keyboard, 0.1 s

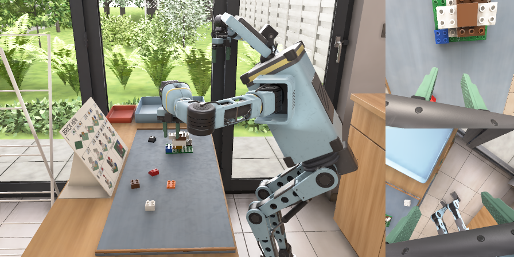R 164 334 1953, 0 100 0, 70 0 71, 110. L -93 564 1366, 0 100 0, 97 0 -22, 43. Base. Camera 1446, 0 36 93, 100 0 0

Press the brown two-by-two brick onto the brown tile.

L> a11 f3 s20 e5
